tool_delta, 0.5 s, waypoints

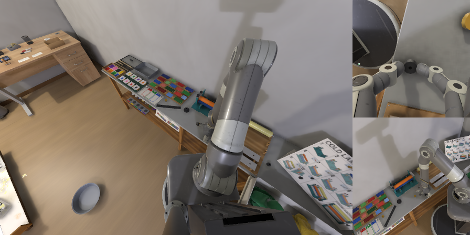R 237 872 382, 0 100 0, 41 0 91, 20, tips 0 -24 175, 30 110 169, 0 19 177, -30 112 167. Base. Camera 897, 0 84 54, 100 0 0

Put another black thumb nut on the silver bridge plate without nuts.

R482548452499500460485t500511497i500498501m500485495r500488507 B500500500
